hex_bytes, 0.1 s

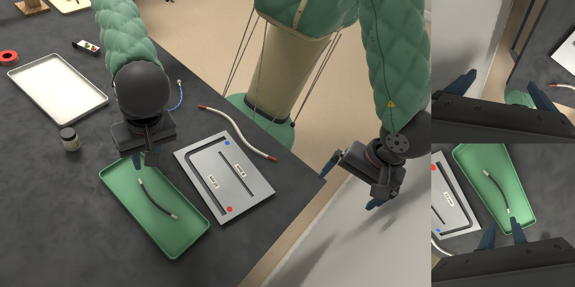R -62 539 341, 0 100 0, -87 0 -49, 31. L 394 542 313, 0 100 0, -81 0 59, 110. Camera 639, 13 79 59, 99 -16 0

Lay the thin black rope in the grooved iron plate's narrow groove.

8D082E8567FE800726B8F8007F78048008007FF000
